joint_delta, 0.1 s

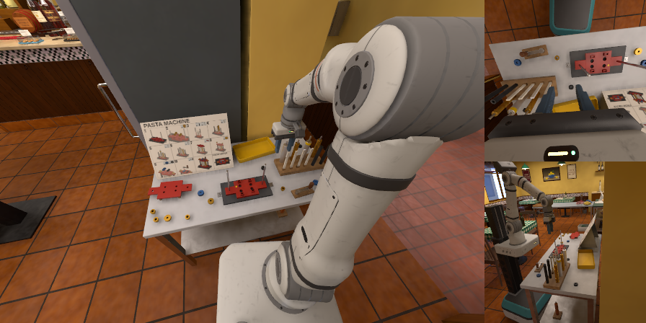R joints 6 7 116 0 57 -15, 474 -40 261, -1 1 -100, -16 99 1, 41. Torso joints 532. Base. Camera 3 147 721, 66 -3 -75, -4 -100 0

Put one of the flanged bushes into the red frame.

R500505507500486500500
